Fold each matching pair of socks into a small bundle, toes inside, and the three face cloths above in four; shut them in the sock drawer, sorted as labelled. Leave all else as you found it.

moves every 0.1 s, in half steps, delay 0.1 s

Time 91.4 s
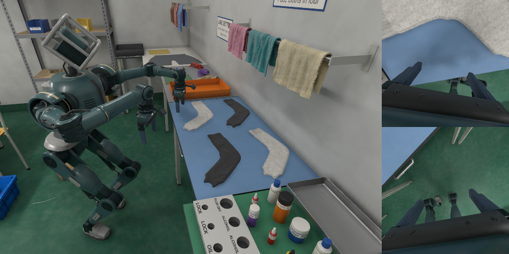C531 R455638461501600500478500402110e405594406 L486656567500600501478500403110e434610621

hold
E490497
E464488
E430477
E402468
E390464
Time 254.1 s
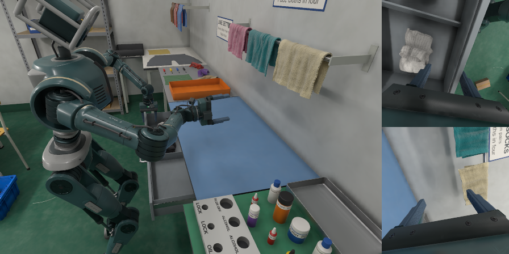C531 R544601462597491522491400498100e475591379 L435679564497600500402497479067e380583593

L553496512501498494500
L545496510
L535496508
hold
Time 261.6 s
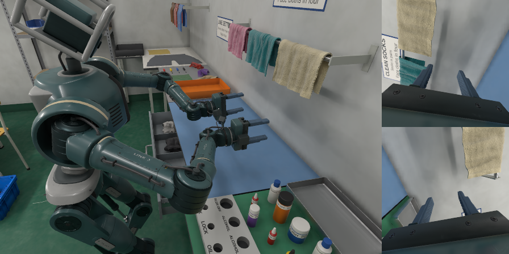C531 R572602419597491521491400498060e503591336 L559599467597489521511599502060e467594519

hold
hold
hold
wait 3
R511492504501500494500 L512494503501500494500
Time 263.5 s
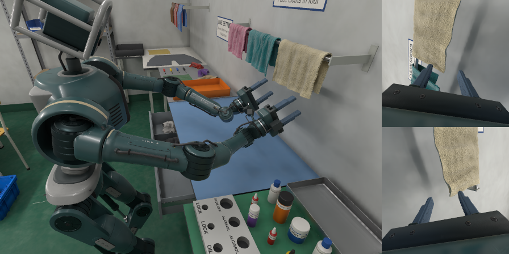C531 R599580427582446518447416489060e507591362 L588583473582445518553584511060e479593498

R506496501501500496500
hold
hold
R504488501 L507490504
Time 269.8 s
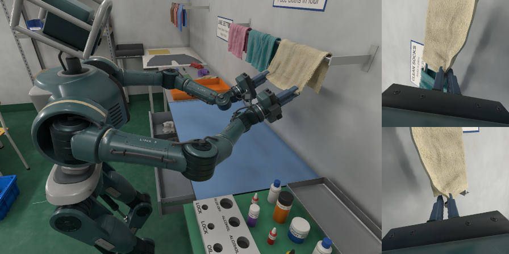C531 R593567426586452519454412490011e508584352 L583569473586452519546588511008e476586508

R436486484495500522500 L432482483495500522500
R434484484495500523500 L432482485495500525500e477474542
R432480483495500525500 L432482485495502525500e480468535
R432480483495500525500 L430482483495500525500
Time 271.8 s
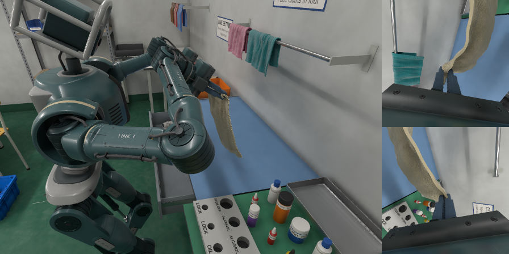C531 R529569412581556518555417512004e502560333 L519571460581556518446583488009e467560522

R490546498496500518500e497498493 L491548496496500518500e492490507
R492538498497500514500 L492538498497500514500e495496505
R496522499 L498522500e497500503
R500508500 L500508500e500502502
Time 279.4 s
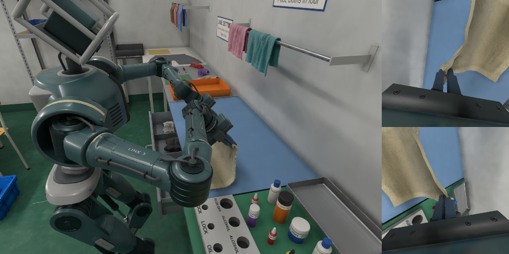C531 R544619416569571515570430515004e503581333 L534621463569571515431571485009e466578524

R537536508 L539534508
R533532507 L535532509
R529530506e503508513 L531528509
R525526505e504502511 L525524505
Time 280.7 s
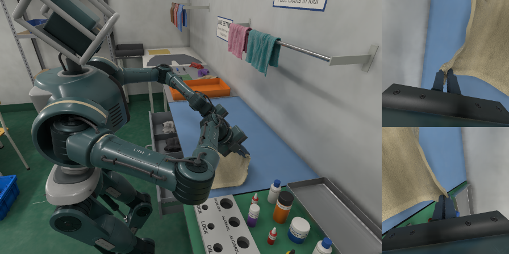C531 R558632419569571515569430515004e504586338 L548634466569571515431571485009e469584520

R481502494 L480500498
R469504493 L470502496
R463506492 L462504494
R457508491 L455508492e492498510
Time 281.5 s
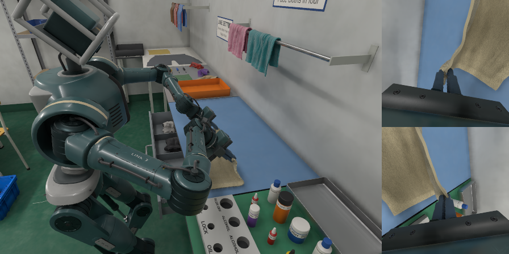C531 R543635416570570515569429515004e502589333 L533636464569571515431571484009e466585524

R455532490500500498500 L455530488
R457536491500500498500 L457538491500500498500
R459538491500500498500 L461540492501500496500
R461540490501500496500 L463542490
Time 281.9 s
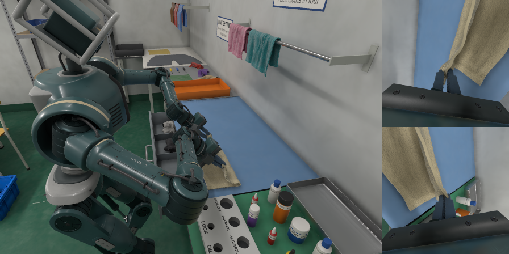C531 R534642413571569515567428515004e500593331 L524643462570569515432572485009e464590524

R463542490501500496500 L465542491501500496500
R465544491501500496500e490524498 L467544491501500496500
R467544493501500496500e490524500 L471544492501500494500
R473540494501498494500e490524500 L475540495
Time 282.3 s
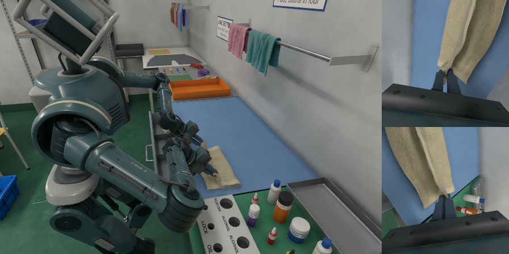C531 R527651411573567516565426514004e498599331 L517652460572567515435574485009e463597523

R477536495 L480536496503500497500
R482528496500500498500 L486528497
R488520497500500498500 L490522498500500498500e499510494
R494512499500500498500 L494512499e501502496
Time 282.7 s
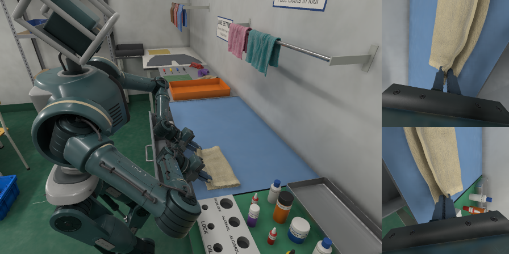C531 R522657411574565516563424514004e496604331 L513659459574565516436576486009e462602522

hold
hold
R500500500
R500500500500500500518 L500500500500500500517
R498500500 L498500500
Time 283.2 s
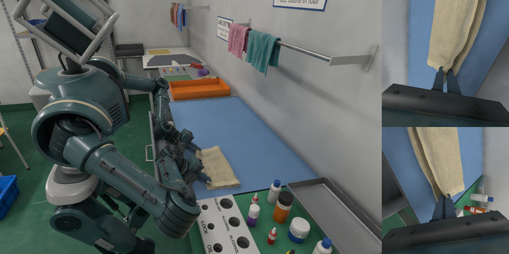C531 R522659410575564516563423514004e495605331 L512660459574565516437576486009e462602521

R496498499 L496500499500500498500
R494498499 L494498499
L494498499
R496500499
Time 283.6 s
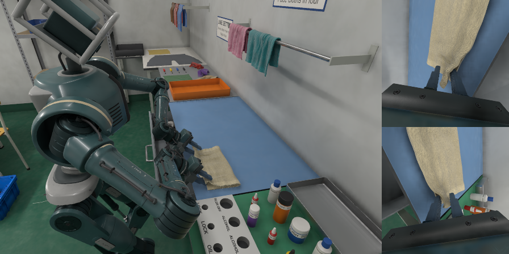C531 R521658410575564516563423514022e495605331 L511660459575564516437577486026e461603521

hold
hold
hold
R486492497 L484492497
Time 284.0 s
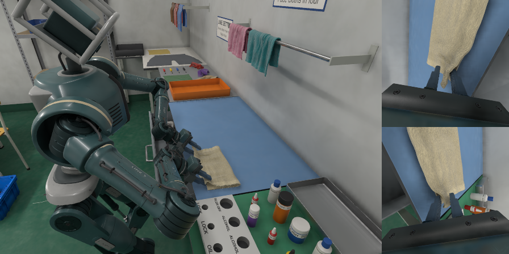C531 R521658410575564516563423514022e495605330 L511660459575564516437577486026e461603521

R473484494 L469484493
R463472492 L459474491
R467462493500502500500 L463464492
R484448497501502496500 L481448494501500496500
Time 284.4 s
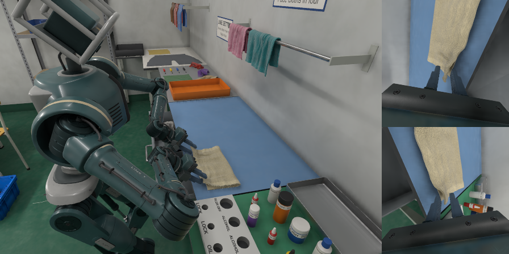C531 R515654409575564517563423514022e495605330 L505656457575564516437577486026e461603521

R504436501501500494500e512474501 L502434500504500493500e514472503
R520428504502500492500e516464499 L518426504504500493500e515462505
R527424506502500490500 L525424505502500492500e513458507
R531428507503500486500 L531428507503500486500
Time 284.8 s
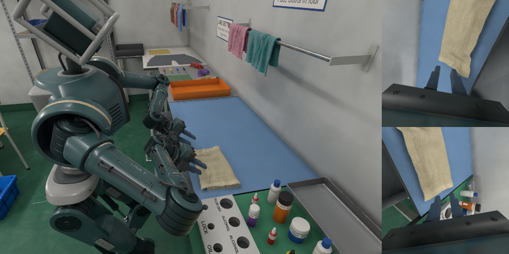C531 R516641409578561517559421513022e497601330 L505642457578561517441580487026e463598522

R535434508504500480500 L537434510504500480500
R543438511505500477500 L543438511505500477500
R550442513505500477500 L548442512505500477500
R552450513505500477500 L551450511505500477500
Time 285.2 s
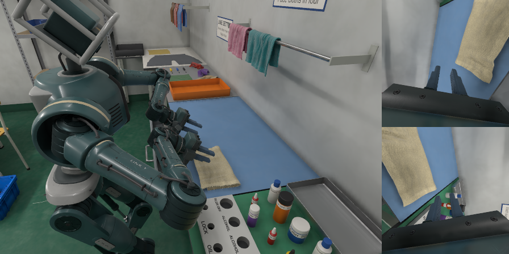C531 R524627411585549519548413511022e499595330 L513628459585549519452587490026e464591523

R551458511505500478500 L551458511505500478500
R543468509504500482500e505484503 L543468511504500482500e502480502
R533476509503500488500 L533476509503500488500
R517488506501500494500 L518486504502500492500
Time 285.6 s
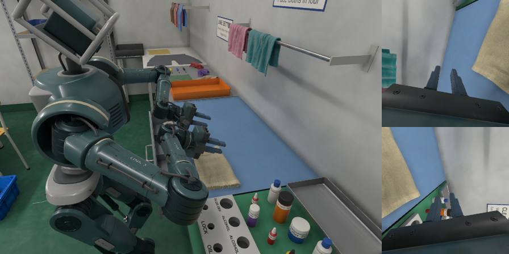C531 R534619413591536520535407508022e500592330 L523620462591536520465593492026e465587524

R506496501
L500500500500500500500
hold
L500500500
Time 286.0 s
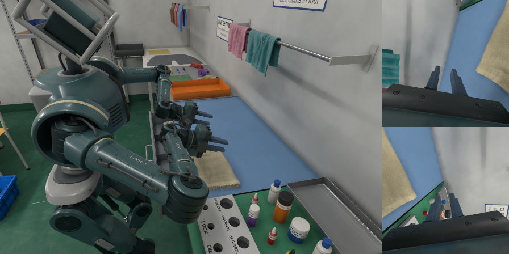C531 R535618414592534520534406507022e500591330 L525619462592534520467594493026e465586524

R500500500502500500515 L500500498500500500511
R498504500503504503500 L498502498496496501500
R496506499507506506500 L496506499491494504500
R494510501508510510500 L494510499487490505500
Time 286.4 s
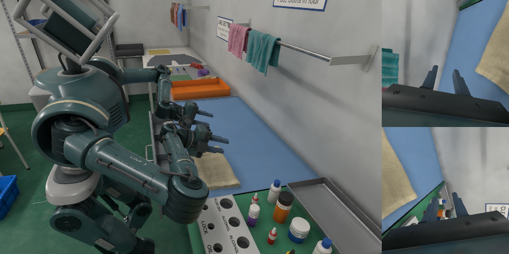C531 R535618414592535519535406505037e500591330 L524619462591535521466594490037e465587524

R492510498510512512500 L492512500486488507500
R492514498513514515500 L492514498482486506500
R490516498515516517500 L492516498480484508500
R488520499516520520500 L490520498475480511500
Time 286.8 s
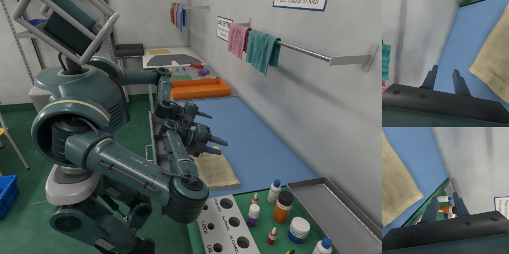C531 R534620413589542514544410494037e500594332 L523622461587542525463590477037e466590522

R486522499518520520500 L489522496473478511500
R486524499520522523500 L486526497473478513500
R486524497520522523500 L486526497473478513500
R486526499522522523500e496518507 L486526497471478512500
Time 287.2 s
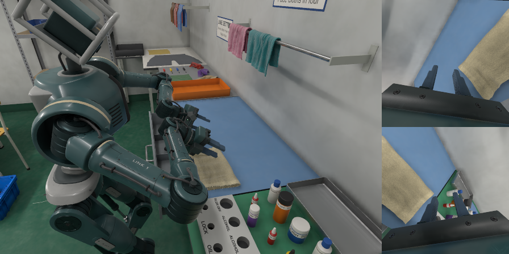C531 R531625413583555508555420475037e500598335 L520626461579554528461580454037e466595520

R486528499522522523500 L487528495471476512500
R486528499520524523500 L487528495471476512500
R486530497520524523500 L487530495471478512500
R486530497520522523500 L486530497473478513500e492520498
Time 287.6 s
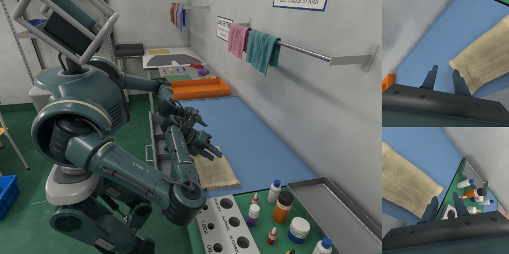C531 R528631413574567504561435454037e499603337 L518632460569567528465565433037e465601518

R486530499522522523500 L486530497473476513500
R486530499522522521500 L487530495472476508500
R486532499523524517500 L486532497472476506500
R486532497524526513500 L486534497473476500500
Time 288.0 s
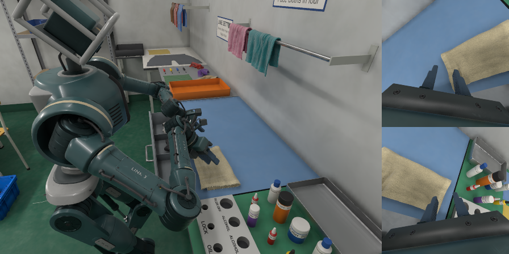C531 R525638412563578504560456433037e496610337 L514639459558578523475545414037e462608518

R486534497525528509500 L486534497472474496500
R486536497525528507500 L484534497473474494500
R486536499525528505500 L484536497475474495500
R486536499525526505500e476524487 L487538495475474495500
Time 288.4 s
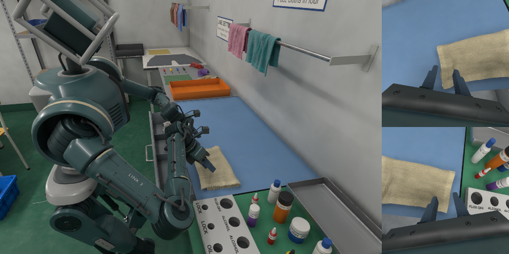C531 R522644412559580506549471418037e492615336 L512646459556580519491529405037e457613518

R486536499525526505500 L487538495475474495500
R486536497523524505500 L486536497477476495500
R488532497520522504500 L488532497480480496500
R490528500517518506500 L490528498482482496500
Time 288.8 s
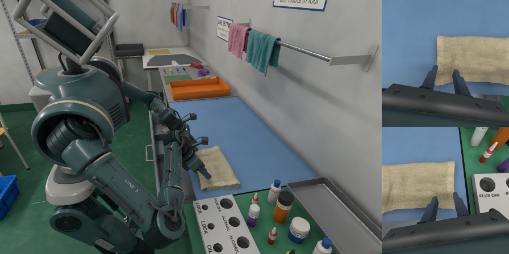C531 R519652412557581510533488406037e486620333 L509653458556581515509512401037e451620518

R492524500515516505500 L492524498484484497500
R494520499512514503500 L492520498488488499500
R496516499510510502500 L494516499490490498500
R496510499506506501500
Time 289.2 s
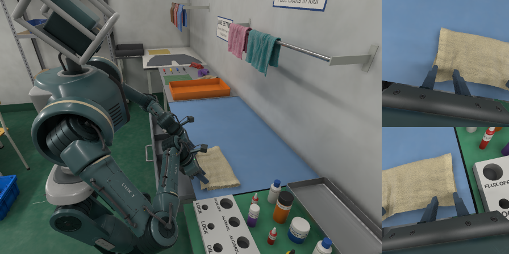C531 R518657412556582512523499403037e482624331 L507658457556582513520502402037e446624518

L498502500498498500500
hold
hold
R500506500500500500496 L500506500500500500496e503494503
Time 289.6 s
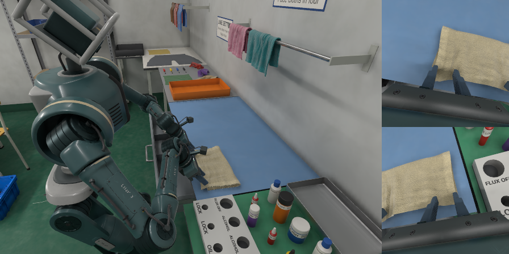C531 R518657411556582512521500402037e481625331 L507659457556582512522500402037e445625518

R500512498 L500512502e499496504
R501518496498498500500 L497516503
R501518496 L495520505
R501516496 L495518505
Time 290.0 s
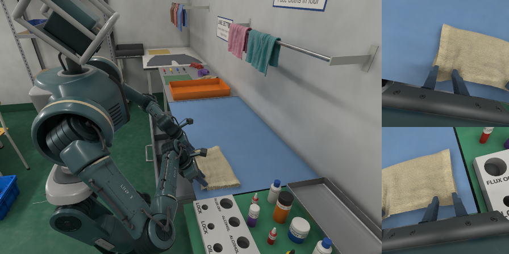C531 R518660411556582512522500402033e480625330 L506661457556582512522500402033e445625519

R500514498 L497514503
R500510498 L498508502500502502500
L500504500
R500500500500500502500 L500500500500500500500
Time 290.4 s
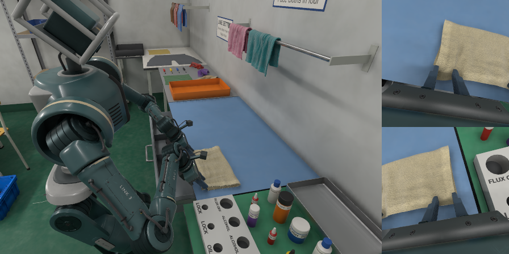C531 R518662411556582512522500402033e479626330 L506664458556582512521500402033e443625519

hold
R500500500
hold
R500502500 L500504500
R500506500 L500506500
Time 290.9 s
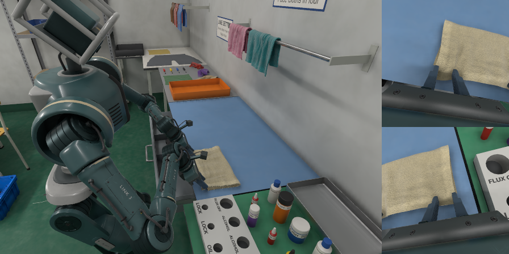C531 R518662411556582512522500402033e479626330 L506664458556582512521500402033e443625519

R500508500 L500508500
R500508500 L500508500
hold
hold
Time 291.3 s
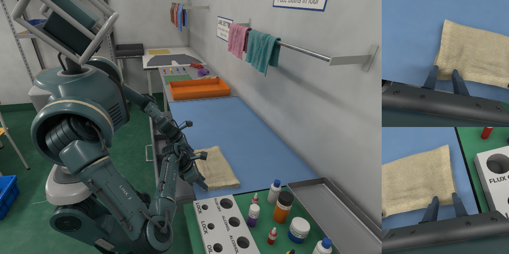C531 R518663411556582512522500402033e479626330 L506664458556582512521500402033e443625519

hold
R498508500500500500497 L500506500500500502497
R498506502 L500506498
R500506502500500502497 L500506498500500502497
R500506502500500502497 L500506498
R500506502 L500506498502500500497
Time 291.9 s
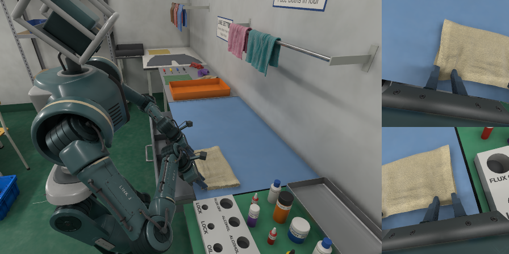C531 R518663411557582513522500402029e479626330 L506665458556582512521500402028e443626519

R500506502500500502497 L501506496
R499506504 L500506498500500502497
R498506502500500502497 L500506498
R497506503 L502506498500500502497
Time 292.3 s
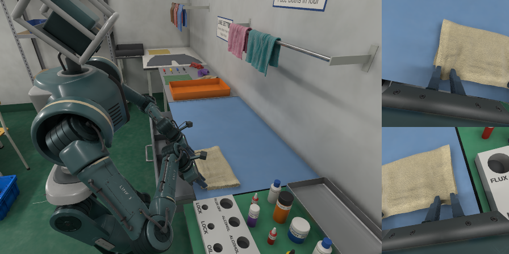C531 R518663411556582513522500402024e479626330 L506664457556582512521500402022e443626518

R498506502500500502497
R499506504 L500506498500500500497
R499506504500500502497 L500506498
L500506498500500502497
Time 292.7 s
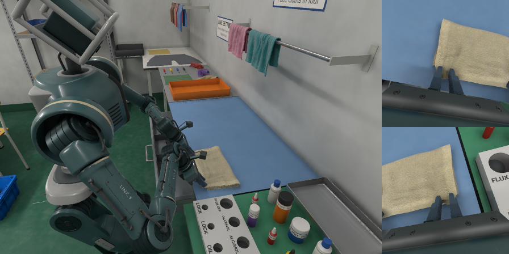C531 R518663412556582513522500402019e479626331 L506664457556582512521500402016e444626518

R498506502500500502497 L500506498
R497506503 L500506498502500502497
R499506504500500500497 L500506498
R499506504 L500506498500500502497
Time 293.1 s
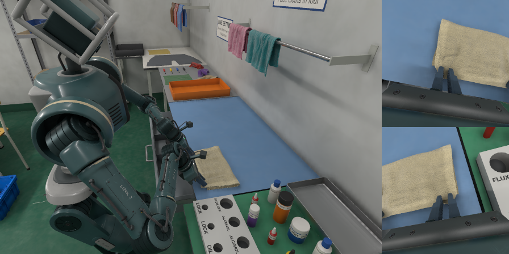C531 R517663412556582512522500402014e479627331 L506664456556582512521500402011e444626518

R499506504500500502497 L500506498
L500506498500500500497
R500508502498500502497 L500506498
L500506498
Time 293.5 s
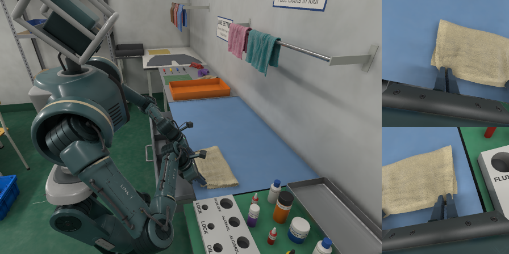C531 R517663413556582513521500402008e479627332 L506664456556582512521499402004e444626517

hold
hold
L500508502502500502507
R500508500500500502507
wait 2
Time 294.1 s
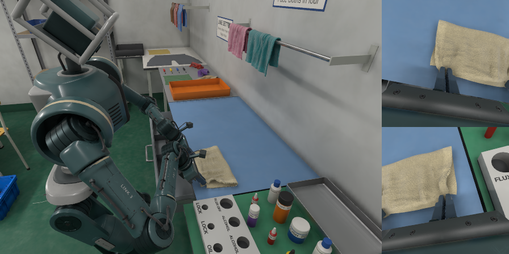C531 R517663413556582512521500402005e480627333 L506664455557581513521500402005e444627517

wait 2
R500496500 L502496500
R502484500 L504484501
R508468500 L509468504500500502500
R512456501 L513456505
